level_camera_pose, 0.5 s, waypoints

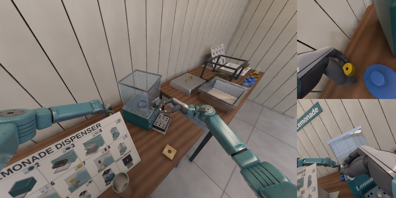R 71 387 366, -92 24 -30, -35 -24 91, 4, tips 16 37 124, 21 57 125, 4 55 126. L -296 586 495, 0 100 0, 15 0 -99, 58, tips 15 -11 124, 21 -83 125, 4 -84 125. Base. Head 6 40. Camera 603, 0 65 76, 100 0 0
R518597342408524470465476591004t500500500i500500500m500500500 L426647374500600500515500401058t500500500i500500500m500500500 B500500500 E500500

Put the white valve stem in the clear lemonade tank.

R522587358401491493495479598000t501514495i499494498m500494497 Lm501499500
